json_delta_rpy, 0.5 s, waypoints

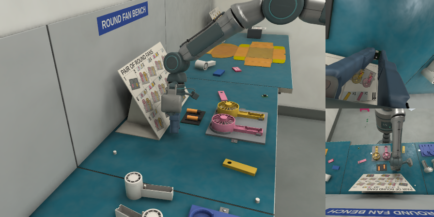R 726 176 37, -7 26 -96, -30 92 27, 14. Base. Camera 323 978 594, 43 -77 -46, -88 -47 -3

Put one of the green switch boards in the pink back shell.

{"arm": {"position": {"x": -72.0, "y": -46.2, "z": 69.0}, "rotation": {"roll": 0.3, "pitch": 0.4, "yaw": -3.6}, "grip": 0.10}, "base": {"forward": -0.2, "left": 0.0, "turn_left": 0.0}}
